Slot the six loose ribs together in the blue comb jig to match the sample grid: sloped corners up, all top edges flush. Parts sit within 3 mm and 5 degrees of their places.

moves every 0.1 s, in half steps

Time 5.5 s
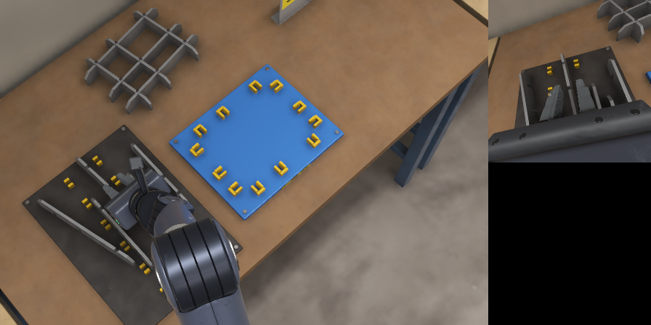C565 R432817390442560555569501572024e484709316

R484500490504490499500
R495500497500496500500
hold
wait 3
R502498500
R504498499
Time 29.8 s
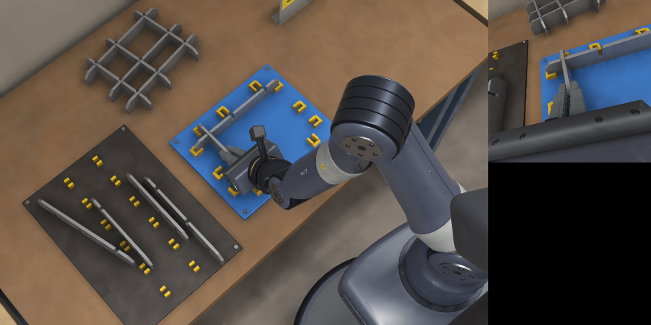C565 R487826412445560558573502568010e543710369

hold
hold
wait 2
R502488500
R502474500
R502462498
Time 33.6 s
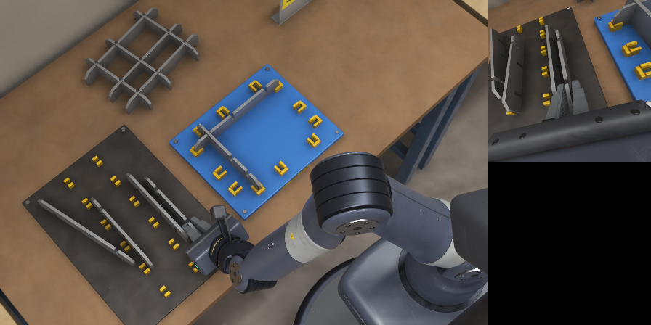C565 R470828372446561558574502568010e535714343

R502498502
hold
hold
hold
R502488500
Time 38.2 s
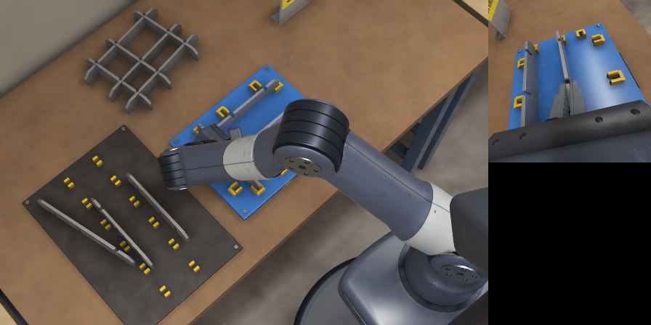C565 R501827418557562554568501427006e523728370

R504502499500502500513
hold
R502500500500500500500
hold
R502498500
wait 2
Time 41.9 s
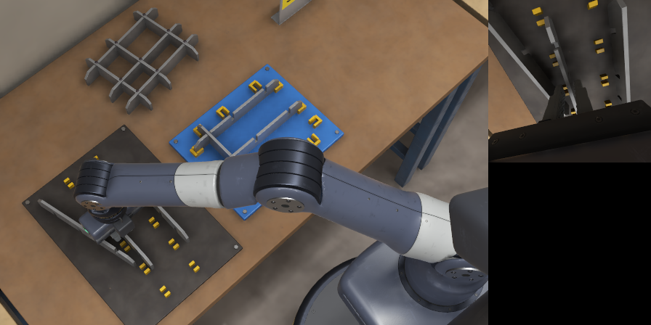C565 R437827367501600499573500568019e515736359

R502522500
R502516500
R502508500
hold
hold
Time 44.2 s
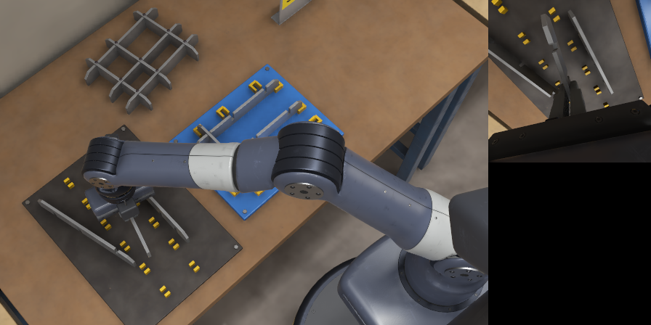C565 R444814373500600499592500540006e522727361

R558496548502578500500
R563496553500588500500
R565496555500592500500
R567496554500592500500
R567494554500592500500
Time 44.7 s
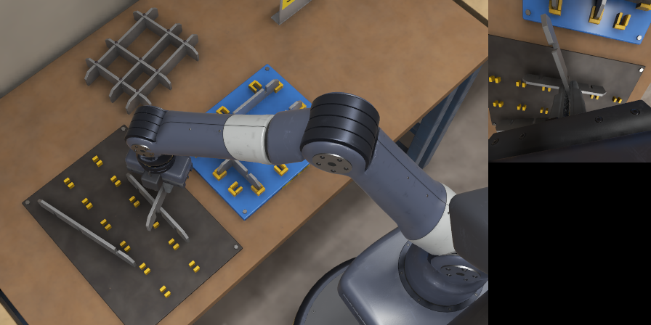C565 R461814388499600500591500458006e533717367

R567494554500592498500
R565496553500592498500
R567498554502594500500
R567496556502594500500
R567496554500592500500
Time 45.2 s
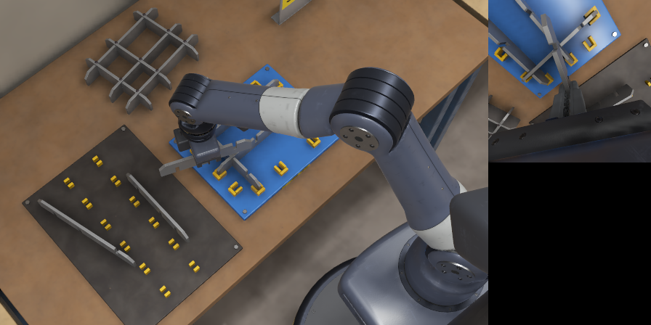C565 R478814404499600500524500403006e543711372

R565496555500592500500
R565496555500592500500
R565496553500590500500
R560496547500582498500
R551496539502568498500
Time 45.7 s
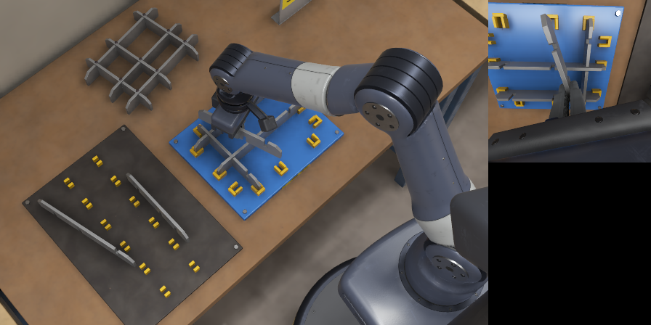C565 R494814418500600500445500416006e552707378

R539498530502554500500
R525502520500536500500
R516508514500522500500
R509510507
R506510501500502500500
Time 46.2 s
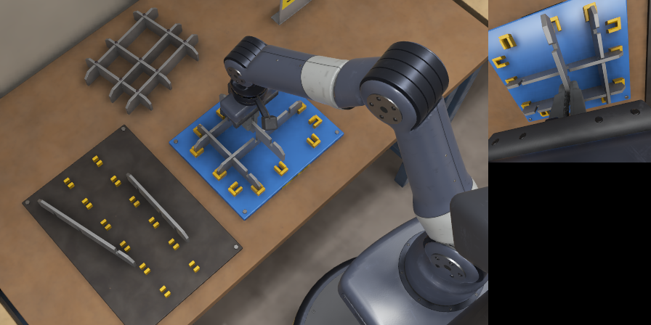C565 R499816422500600500426500432006e554707380

hold
hold
hold
hold
R500500500
R500506500
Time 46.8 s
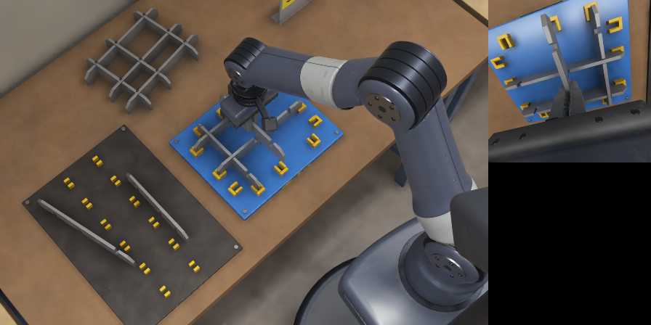C565 R499817423500600500426500432006e553708381

R502512498500502500500
R504516497
R502518500
R502520500
R502520500
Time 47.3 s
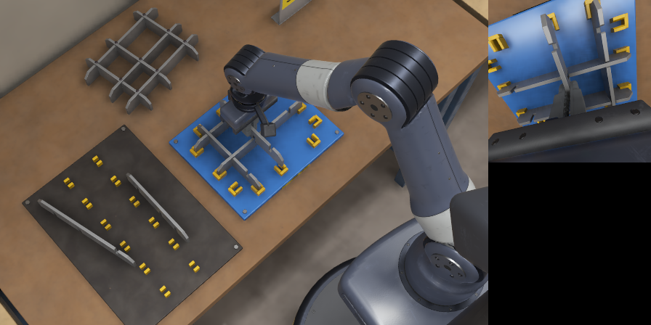C565 R499823422500600500426500433006e551709382

R504520499
R504518499
R502516500
R500514500
R502510500
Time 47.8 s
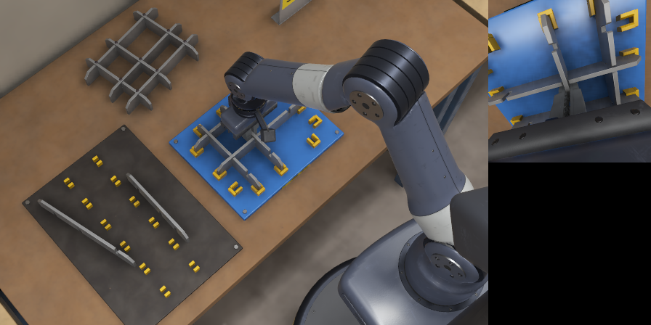C565 R499828422500600500426500433006e548712384

R502504500
hold
hold
R502500500500500500513
hold
hold
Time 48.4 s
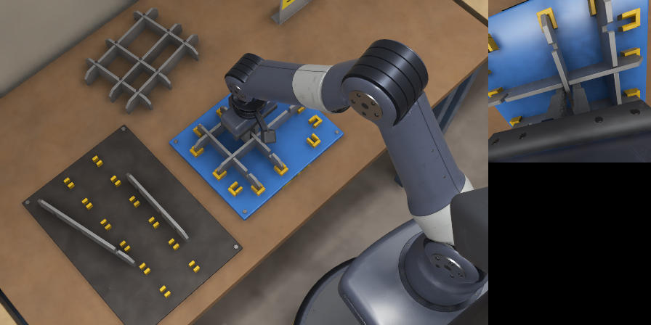C565 R499829423500600501426500433018e548712384

hold
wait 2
R502488500
R502474500
R502460500
R500454498500498500500
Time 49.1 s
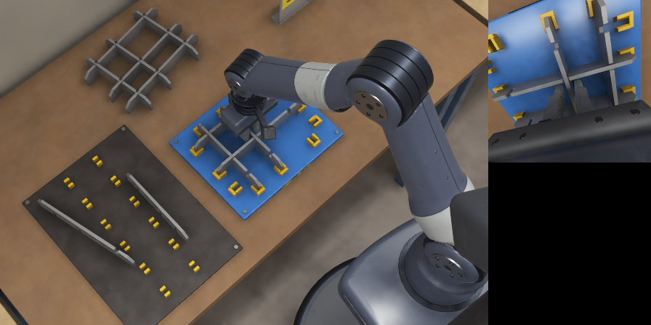C565 R499824423500600501426500433019e550710383

R495458493498490498500
R488468488495480495505
R479482481493468493500
R469494472493456491500
R460498466492444487500
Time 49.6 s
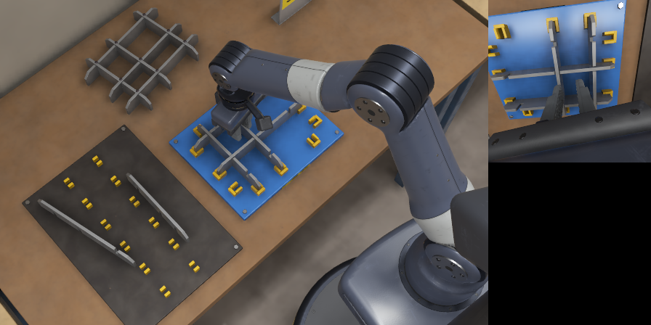C565 R494817418505600497444500417024e548710380

R455500460491434483500
R451498459493428479500
R449498461497426478500
R450498463499426480500
R447498462501426480500
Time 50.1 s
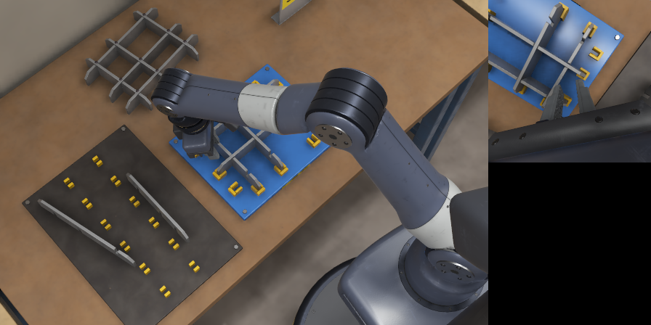C565 R481817408525597503508501400024e534719376

R446496464505426479500
R446496466507426481500
R446496466512426484500
R444496466514426486500
R440498467516426485500
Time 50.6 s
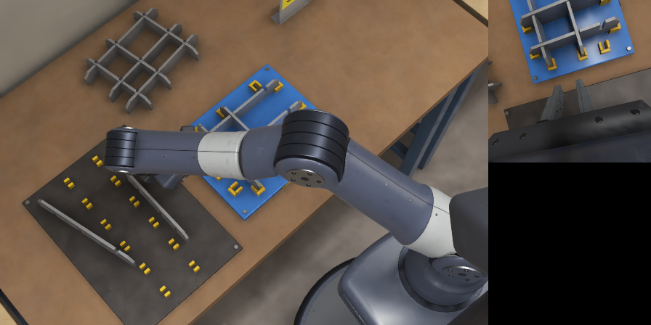C565 R465816398530590532571501430024e522727364

R438496467516426487500
R438496467519426491500
R436494467519426495500
R434496464520426497500
R433496462522426501500
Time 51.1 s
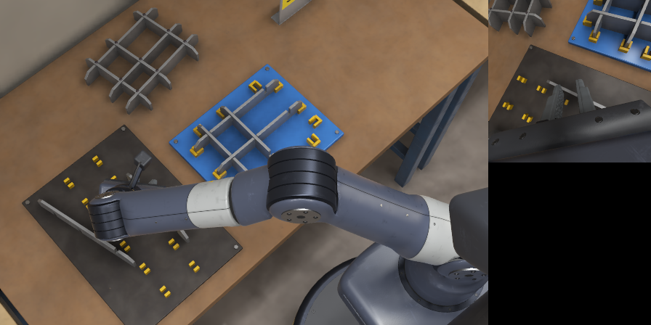C565 R447816388504579561600500493024e520729351

R433494460521426505500
R431494458519426507500
R430494456520426509500
R432496456518428511500
R441496459512436512500
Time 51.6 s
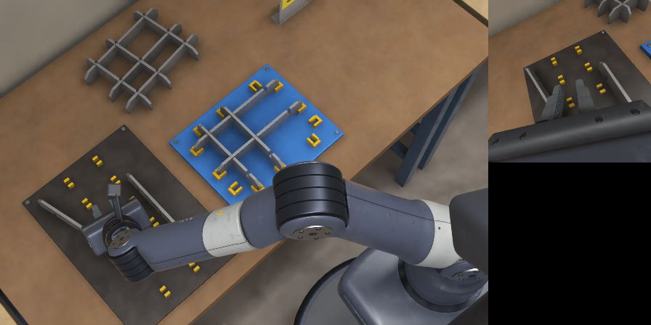C565 R428814376455565561581501558024e522726345

R450498465510444511500
R463508473507458509500
R475518482503470508500
R486520490501482506500
R497518496
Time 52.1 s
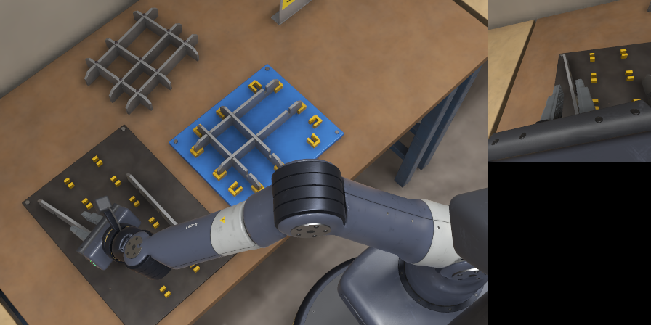C565 R418818369432557545555501583024e521727346

hold
R502502500
hold
hold
R502504502500498500500
R502510502
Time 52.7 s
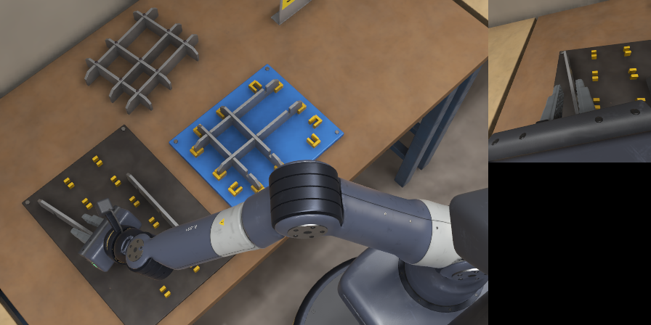C565 R418820369431557544554501584024e521728346

R502518502
R502522502
R502522502
R502520500
R502512500
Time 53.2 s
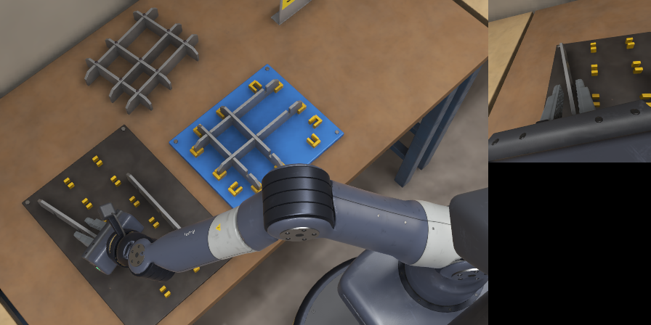C565 R418826369431557544554501584024e518731346

R502504500
hold
R502500500
R502500500500500500476
hold
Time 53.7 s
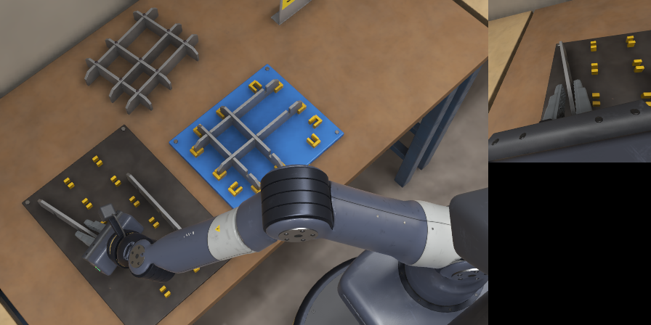C565 R418826369431557544554501584013e518732346

hold
hold
hold
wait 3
R502488500
R502476500
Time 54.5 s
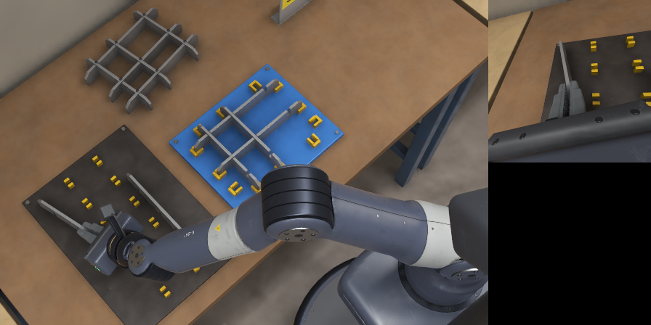C565 R418826369431558544554501584006e518732346

R500460502
R500448502
R502444500
R502444498
R502456500
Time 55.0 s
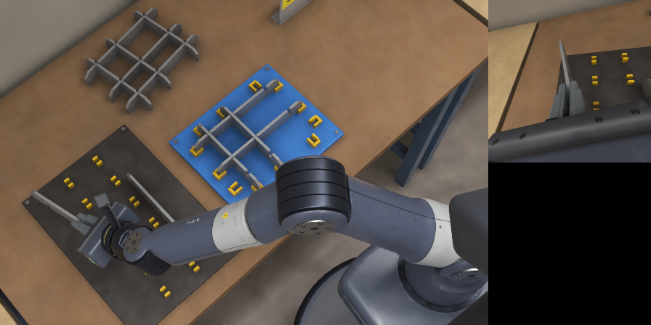C565 R418813369431558544554501584006e523725346

R502468500
hold
R502492500
hold
hold
R504496499500500502500 B500496500
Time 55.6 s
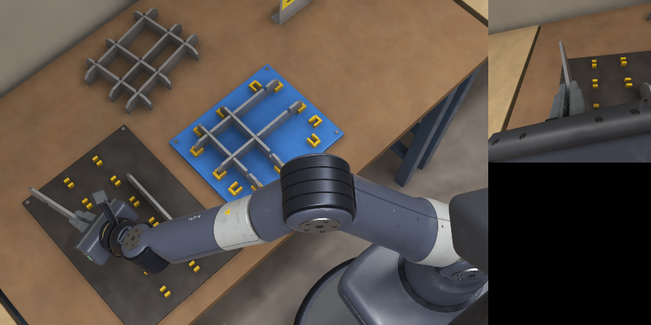C565 R418810369431557544554501584006e524723347

B499485500
B498470500
B496457500
B496448500
R502496500 B496445500
